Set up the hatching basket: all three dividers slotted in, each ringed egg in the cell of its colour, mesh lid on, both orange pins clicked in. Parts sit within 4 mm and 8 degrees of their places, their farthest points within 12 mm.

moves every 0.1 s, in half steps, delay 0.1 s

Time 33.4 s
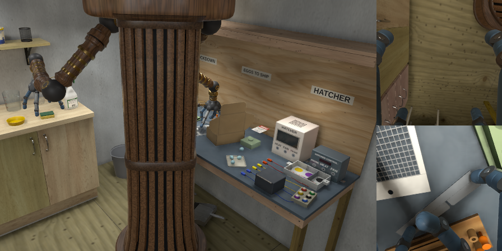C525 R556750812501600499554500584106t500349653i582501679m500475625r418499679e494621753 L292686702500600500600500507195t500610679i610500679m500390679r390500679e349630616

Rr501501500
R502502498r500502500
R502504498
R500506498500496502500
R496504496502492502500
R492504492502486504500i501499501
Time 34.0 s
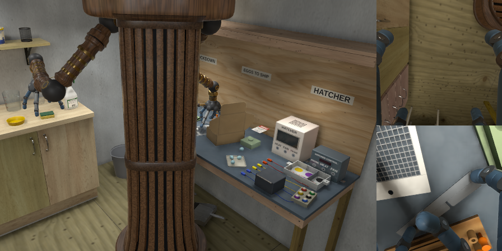C525 R556751812501600499553500585106t500349653i582501679m500475625r417500679e495621753 L291686702500600500600500507195t500610679i610500679m500390679r390500679e349630616

R488504491502482504500i501498501r502500501
R486504491502480502500i500499500r504499501
R486504491502480502500r505498501
R484504491500478504500i499501499
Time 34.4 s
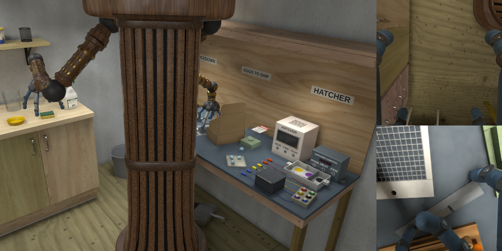C525 R553751811501600500541500591106t500349653i582499679m500475625r416500679e492622750 L291686702500600500600500507195t500610679i610500679m500390679r390500679e349630616

R486504491500478504500i500501500r505499501e494502494
R486504493502480504500
R486504493502480504500
R486504493500480504500
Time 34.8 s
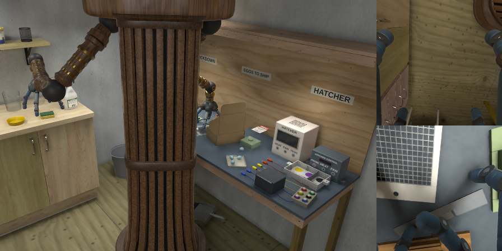C525 R550751809501600500527500596106t500349653i582500679m500475625r418499679e488623748 L291686702500600500600500507195t500610679i610500679m500390679r390500679e349630616

R486504495500480504500
R486504495500480504500
R486504495500480504500
R486504497500480504500i500499500
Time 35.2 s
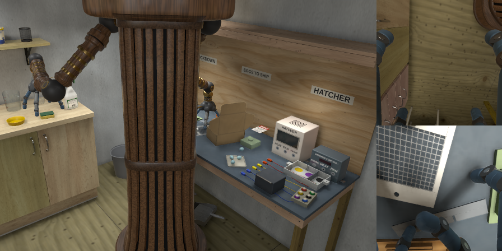C525 R547751808502600500512500599106t500349653i582501679m500475625r419499679e486625744 L291686702500600500600500507195t500610679i610500679m500390679r390500679e349630616

R486504499500478504500r503500501
R486504499500478504500i500499500
R486504499500480504500e498502498
R480504499500482506500e496500498
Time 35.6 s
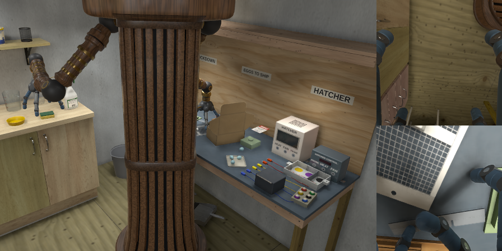C525 R543751808502600500496500600106t500349653i582500679m500475625r418498679e484626742 L291686702500600500600500507195t500610679i610500679m500390679r390500679e349630616

R474504497500482506500e492502492
R464504496500484504500e485500487
R452504494500488504500e479498485
R446504493500490504500e477496485
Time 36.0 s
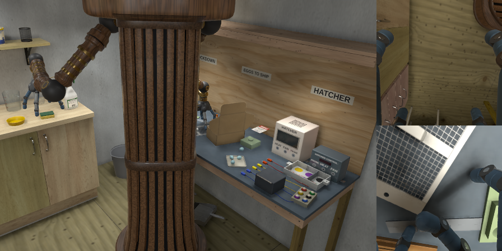C525 R537751808502600500484500599106t500349653i582500679m500475625r418498679e481626739 L292686702500600500600500507195t500610679i610500679m500390679r390500679e349630616

R446504493500492504500e477496485
R445504491498494504500e477496485
R445504489i500501500e475496485
R447504487e475494483
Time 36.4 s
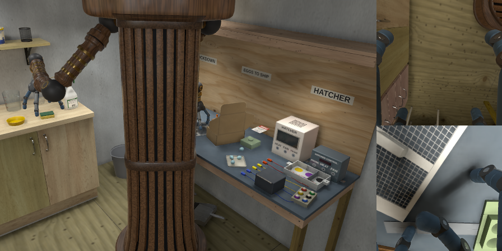C525 R525751807502600500479500598106t500349653i582500679m500475625r418499679e475625734 L291686702500600500600500507195t500610679i610500679m500390679r390500679e349630616

R447504487e477492483
R445504487i501501500e477492485
R445504487i501500500e477492485
R445504487e479492485
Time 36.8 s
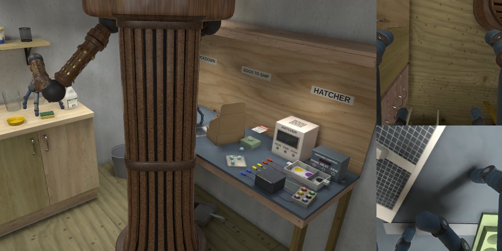C525 R514751804502600500479500598106t500349653i582501679m500475625r418499679e468624730 L292686702500600500600500507195t500610679i610500679m500390679r390500679e349630616

R445504487i501499500r504499501e481492485
R445504487e481492485
R445502487i501499500r505499501e481492485
R445502487i501499500e481492487
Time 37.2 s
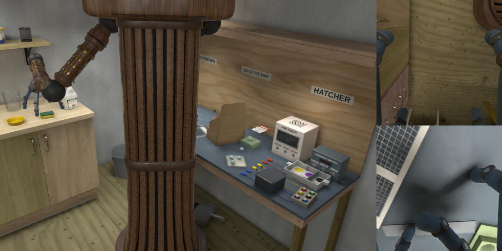C525 R502751802502600500479500598106t500349653i582500679m500475625r418498680e463622725 L291686702500600500600500507195t500610679i610500679m500390679r390500679e349630616

R447504487e483492487
R447504487i500501500e483492487
R447504487e485492489
R455504488e488492491
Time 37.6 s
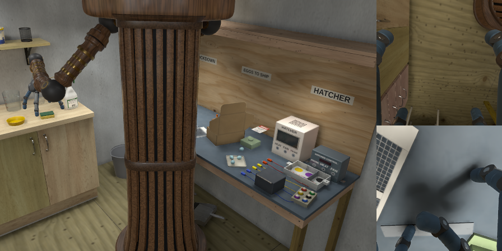C525 R491751799502600500479500598106t500349653i583500679m500475625r419498680e458621721 L291686702500600500600500507195t500610679i610500679m500390679r390500679e349630616

R468502492
R484502495i499500500
R494504496
hold
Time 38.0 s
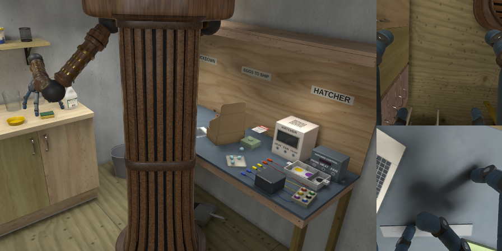C525 R485750798502600500479500598106t500349653i582500679m500475625r420498680e456619718 L291686702500600500600500507195t500610679i610500679m500390679r390500679e349630616

hold
R502496498499500510500
R502488502499500512500
R505488520
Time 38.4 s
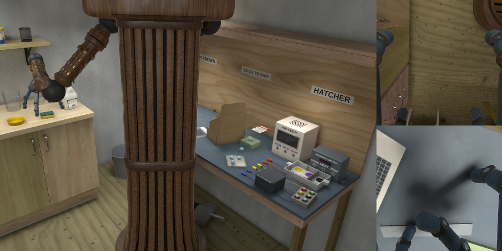C525 R485750798499600500479500598106t500349653i582500679m500475625r421498680e455619719 L291686702500600500600500507195t500610679i610500679m500390679r390500679e349630616

R508490532
R507498524
R502506506500500502500
R502506498
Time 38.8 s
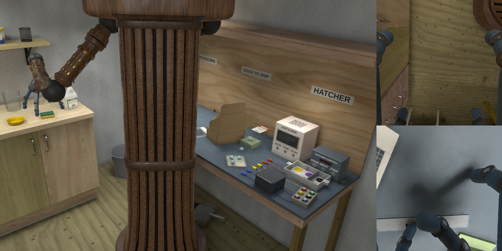C525 R485749803497600499479500598106t500349653i582500679m500475625r422498680e458619723 L292686702500600500600500507195t500610679i610500679m500390679r390500679e349630616

R500504498
R496504498
R488504501
R480502503
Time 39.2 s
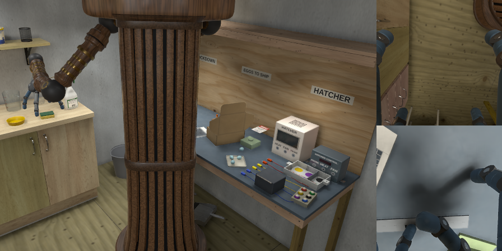C525 R485749803497600500479500598106t500349653i582500679m500475625r421498680e458619723 L291686702500600500600500507195t500610679i610500679m500390679r390500679e349630616

R474502505
R470502505e500492510
R466502506
R466502506
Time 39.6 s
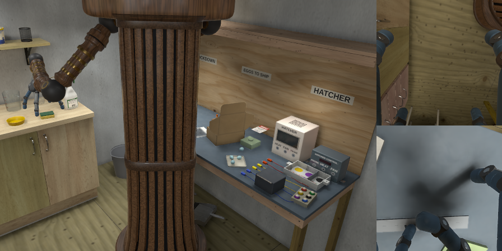C525 R479750805498600500479500598106t500349653i582500679m500475625r421497680e458618724 L291686702500600500600500507195t500610679i610500679m500390679r390500679e349630616

R470502505
R476502503
R482500501
R490490500
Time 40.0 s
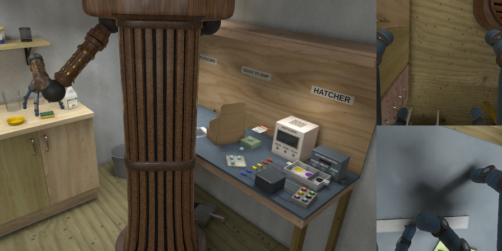C525 R473750806498600500479500598106t500349653i582500679m500475625r421497680e458618724 L291686702500600500600500507195t500610679i610500679m500390679r390500679e349630616

R498478500
R502464498
R500456498e478474497
R502470498
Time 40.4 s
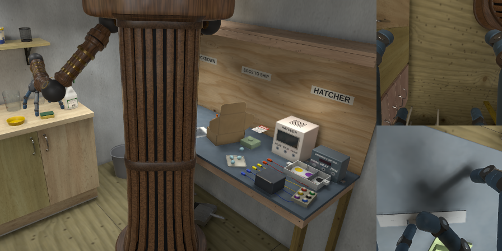C525 R472744806496600500479500598106t500349653i582500679m500475625r423498680e455616723 L292686702500600500600500507195t500610679i610500679m500390679r390500679e349630616

R502488498
hold
hold
R513490513500486500500t500546526i494500500m500549551r502502498
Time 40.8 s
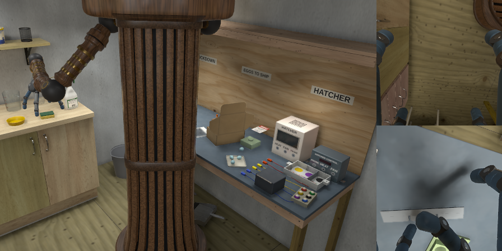C525 R472742806496600500479500598106t500349653i582500679m500475625r423498680e453613723 L291686702500600500600500507195t500610679i610500679m500390679r390500679e349630616

R523482529500470500500t500552526i489500500m500554553r508502498
R526478537500466500500t500544517i488500500r510502499
R524478537500466500500t500523503i488500500m500522512r512501500
R524478537502464500500t500516500i488500500r512501500e517498529
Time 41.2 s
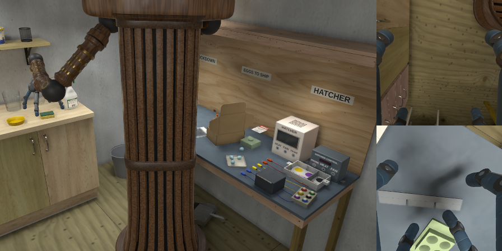C525 R476738813497600499460500592104t500402679i571500679m500525677r431500679e456614726 L292686702500600500600500507195t500610679i610500679m500390679r390500679e349630616

R526478537502466500500t500516500i488500500r512500500
R524476537502466500500t500517500i488500500r512500500
R526476537502466500500t500517500i488500500r512500500
R526478535502466500500t500513500i488500500r512500500
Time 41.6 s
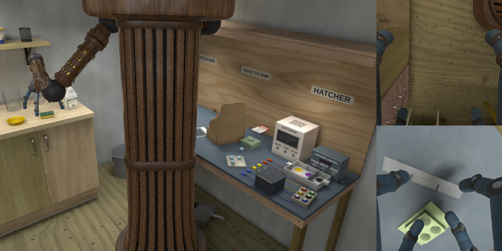C525 R481733821498600499437500578085t500423679i557500679m500528679r445500679e460613732 L291686702500600500600500507195t500610679i610500679m500390679r390500679e349630616

R526478535502466500500t500512500i488500500r512500500
R526478535502466500500t500512500i488500500r512500500e524494531
R526478537502466498500t500512500i488500500r512500500e524492533
R526478537502466498500t500512500i487500500r513500500
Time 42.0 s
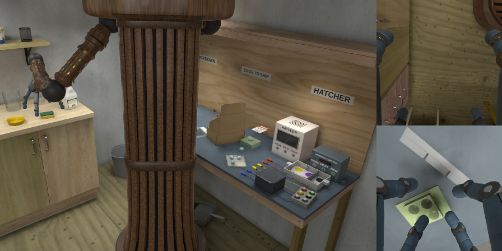C525 R486729830498600499419499558069t500440679i542500679m500528679r460500679e465613738 L292686702500600500600500507195t500610679i610500679m500390679r390500679e349630616

R526478535502466500500t500512500i488500500r506500500
R526478535502466500500t500512500i494500499r506500499
R526478535502466500500t500512500i496500499
R524478535502468500500t500512500i498500500r503500500
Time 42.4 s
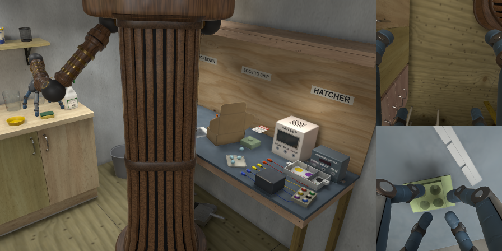C525 R491724838499600499406500535053t500455679i530500679m500528679r469500679e470612744 L291686702500600500600500507195t500610679i610500679m500390679r390500679e349630616

R522480531502472500500t500512500
R515488517500482500500t500503500i499500500m500499500r501500500
Rt500504498i491500497m500493497r508500497
Rt500502500i499500500m500501500r500500499
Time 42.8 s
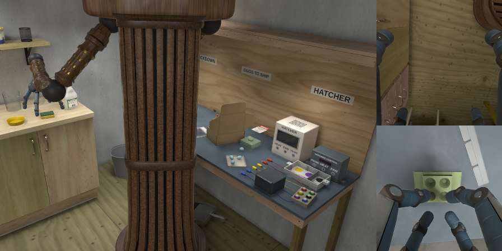C525 R494722844500600499402500518042t500466679i529500679m500528679r472500679e475611749 L292686702500600500600500507195t500610679i610500679m500390679r390500679e349630616

Rt500504501i501500501r498500501
Rt500503501i504500501
Rt500503499i496500498m500496499r504500499
R504502498t500501500i501500500m500501501r499500500 L504502498
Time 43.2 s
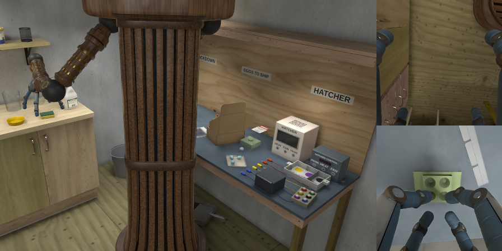C525 R494721843500600500402500518038t500470679i528500679m500528678r472500679e475611749 L291686702500600500600500507195t500610679i610500679m500390679r390500679e349630616

R502514498r499500500e498510504 L504514498e496516504
R502532498e498528504 L502530498e494534504
R500546498m500501500e502544502 L502544498e496546506
R502550498e508548502 L502552498e498546506
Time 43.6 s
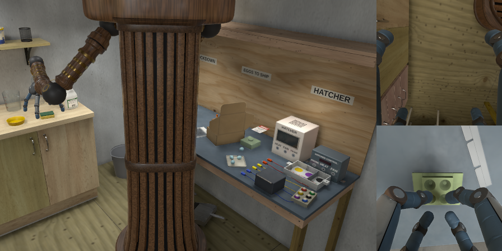C525 R494727843500600500402500519038t500471679i528500679m500529679r472500679e475614749 L292691702500600500600500507195t500610679i610500679m500390679r390500679e349633616

R502548498e506546502 L502550498e498544504
R502544498e504544502 L504542498e496544504
R502538498e500542502 L504536498e496542504
R502526498e494536500 L502526498e492538504
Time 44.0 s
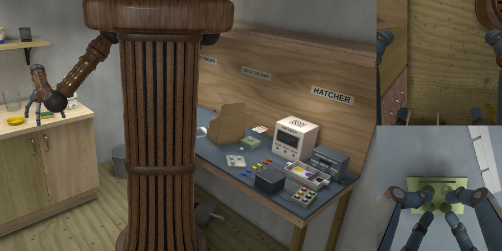C525 R494738844500600500402500519038t500471679i528500679m500529679r472500679e476625750 L292702702500600500600500507195t500610679i610500679m500390679r390500679e349644616

R502510498 L502510498
L502500498
hold
hold
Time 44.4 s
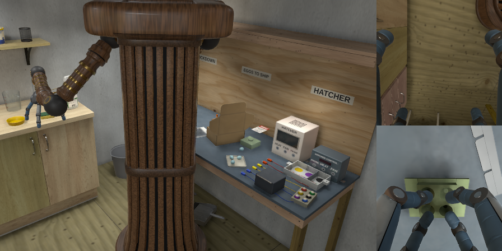C525 R494740844500600500402500519038t500471679i528500679m500529679r472500679e475629749 L291704702500600500600500507195t500610679i610500679m500390679r390500679e349648616

hold
R500506504t500503500i498500500m500497500r502500500
R499514510502500500500t500503499i497500499m500496499r503500499
R499518512t500509496i488500495m500488495r512500495
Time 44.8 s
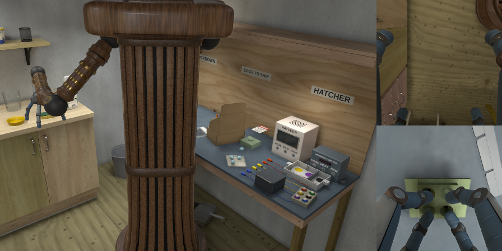C525 R494741844500600500402500519035t500472679i527500679m500527679r472500679e476629750 L291704702500600500600500507195t500610679i610500679m500390679r390500679e349648616

R500516510t500501500i499500500m500499500r501500500
R502516508t500505498i493500497m500493497r507500497
R502518506t500498502i504500503m500504503r497500503
R502520502t500502499i496500499m500496499r504500499
